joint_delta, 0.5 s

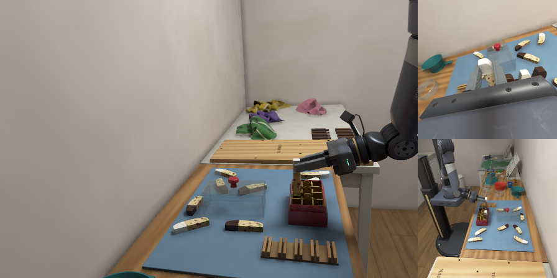R joints 49 40 127 122 66 12, 443 -175 163, 96 9 -28, 10 -100 0, 26. Torso joints 505. Base. Camera 360 604 463, 37 -89 -27, -93 -36 -8

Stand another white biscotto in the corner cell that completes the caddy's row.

R501525497508512480498 B500500500
